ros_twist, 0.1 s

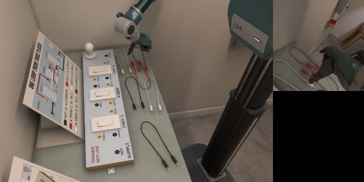R 218 -462 106, 2 -23 -97, -100 -3 -1, 72, tips 15 -12 123, 15 106 124, 6 43 74, -10 40 66, -21 39 60. Base. Camera 610 394 787, -28 -63 -72, -92 39 1

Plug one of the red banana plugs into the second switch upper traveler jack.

twist: {linear: {x: 0.005, y: 0.002, z: -0.008}, angular: {x: 0.00, y: 0.00, z: 0.00}}
gripper: {position: 0.072}
thumb: {thumb_x: 0.000, thumb_y: 0.000, thumb_z: 0.000}
index: {index_x: 0.000, index_y: 0.000, index_z: 0.000}
middle: {middle_x: 0.000, middle_y: 0.000, middle_z: 0.000}
ring: {ring_x: 0.000, ring_y: 0.000, ring_z: 0.000}
little: {little_x: 0.000, little_y: 0.000, little_z: 0.000}
cmd_vel: {linear: {x: 0.000, y: 0.000}, angular: {z: 0.00}}
